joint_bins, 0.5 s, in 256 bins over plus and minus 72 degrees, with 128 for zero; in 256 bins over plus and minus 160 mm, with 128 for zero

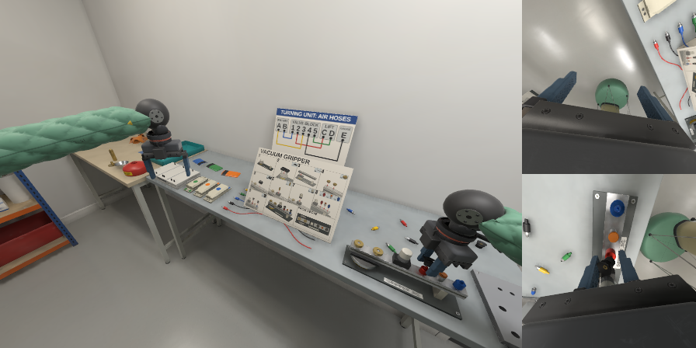R joints -47 63 54 142 82 -107 142, 369 -535 100, 0 0 -100, -93 37 0, 34. L joints 99 49 -86 107 -82 98 -121, 743 217 259, 0 0 -100, 0 -100 0, 110. Torso joints 637. Base. Camera 148 -17 572, 86 -14 -50, -16 -99 0

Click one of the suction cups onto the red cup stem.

128 127 127 128 127 129 127 79 128 128 128 128 128 128 128 255 128 128 128 128
